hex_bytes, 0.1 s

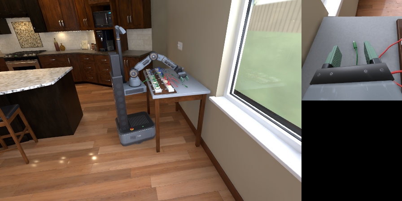R 377 602 1711, 35 48 -81, -92 0 -40, 62. Base. Camera 1499, -2 45 89, 100 4 0

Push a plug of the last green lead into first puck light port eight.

80280180B800800800C2D800800800
